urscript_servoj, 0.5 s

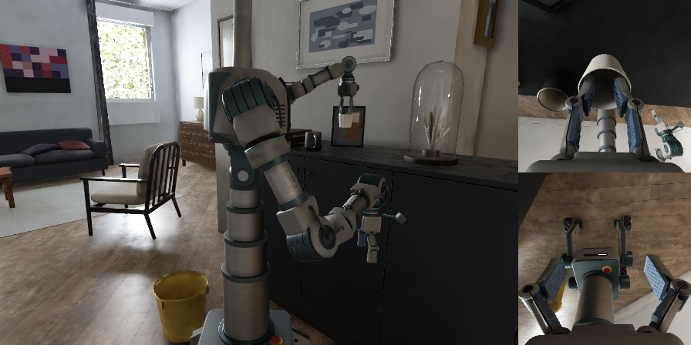R joints 25 15 -48 104 28 -106 53, 380 -56 722, 0 0 -100, 0 -100 0, 96. L joints 100 76 -72 84 89 -116 57, 430 548 1122, 0 0 -100, 74 -67 0, 29. Torso joints 353. Base. Camera 85 -989 1189, -4 97 -22, 100 4 0
servoj([0.4355, 0.2561, -0.8402, 1.8078, 0.4820, -1.8573, 0.9213]) # right
rq_move(0) # right
servoj([1.7525, 1.3221, -1.2537, 1.4718, 1.5600, -2.0194, 0.9927]) # left
rq_move(179) # left
set_torso([0.353])
set_base([0.000, 0.000, 0.0000])

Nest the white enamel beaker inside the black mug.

servoj([0.4360, 0.2556, -0.8403, 1.8067, 0.4820, -1.8571, 0.9211]) # right
servoj([1.7526, 1.3210, -1.2538, 1.4699, 1.5593, -2.0199, 0.9919]) # left
rq_move(178) # left
set_base([-0.014, -0.012, 0.0322])
